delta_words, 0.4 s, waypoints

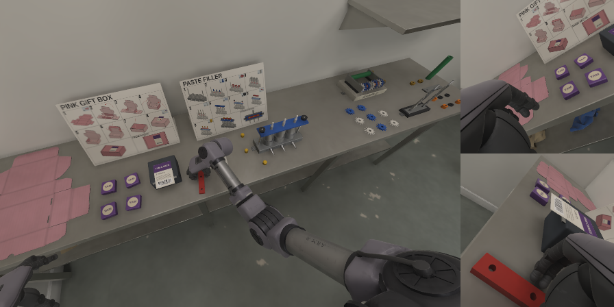R -138 761 353, 0 100 0, -99 0 -12, 37, tips 15 21 124, 23 73 125, 5 73 125, -11 40 66, -27 37 60. L -456 559 -34, 0 100 0, 56 0 -83, 96, tips 15 12 123, 26 -105 124, 5 -106 125, -16 -106 122, -40 -102 103. Base. Head -34 58. Camera 776, 0 85 53, 100 0 0

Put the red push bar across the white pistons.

R down 1 tipaway 0 close 9t500504500i500495500m500495500r500500500l500500500 L right 0 B500500500
